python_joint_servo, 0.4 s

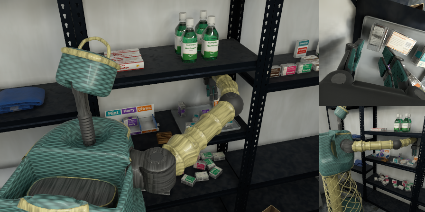R joints 93 37 87 51 -93 -91 87, 987 -445 102, 2 -9 -100, -96 -29 1, 47. Torso joints 733. Base. Camera -702 -350 1046, 85 12 -52, 13 -99 -3
arm.servo_j([1.620, 0.644, 1.525, 0.888, -1.619, -1.584, 1.523])
arm.gripper.move(0.047)
torso.move(0.733)
base.move(0.000, 0.000, 0.000)

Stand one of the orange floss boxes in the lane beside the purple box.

arm.servo_j([1.587, 0.630, 1.555, 0.779, -1.649, -1.567, 1.427])
torso.move(0.739)
